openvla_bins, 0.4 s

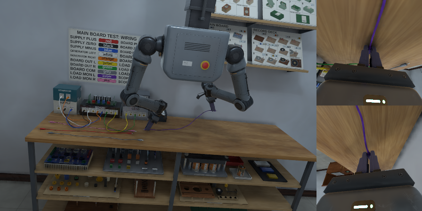R 437 30 1844, 31 89 33, -5 -33 94, 10. L -82 172 1752, -52 84 19, 21 33 -92, 10. Base. Camera 1549, 11 -94 -32

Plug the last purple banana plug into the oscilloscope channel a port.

128 127 129 131 100 119 0 133 109 123 127 143 133 0 128 128 128
